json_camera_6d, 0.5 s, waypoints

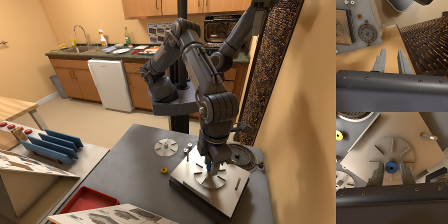R 138 174 493, 7 83 56, 22 53 -82, 33. L 318 -289 549, 6 83 56, 64 -47 62, 24. Base. Camera 539, -6 -83 -56
{"right": {"position": [0.138, 0.174, 0.493], "rotation": [0.974, -0.174, 0.143, 0.216, 0.531, -0.819], "gripper": 0.033}, "left": {"position": [0.318, -0.289, 0.549], "rotation": [-0.769, -0.317, 0.555, 0.635, -0.467, 0.615], "gripper": 0.024}, "base": [0.000, 0.000, 0.000]}

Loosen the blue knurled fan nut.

{"right": {"position": [0.138, 0.174, 0.493], "rotation": [0.632, 0.399, -0.665, -0.773, 0.392, -0.499], "gripper": 0.033}, "left": {"position": [0.318, -0.289, 0.549], "rotation": [-0.770, -0.317, 0.555, 0.635, -0.467, 0.615], "gripper": 0.024}, "base": [0.000, 0.000, 0.001]}
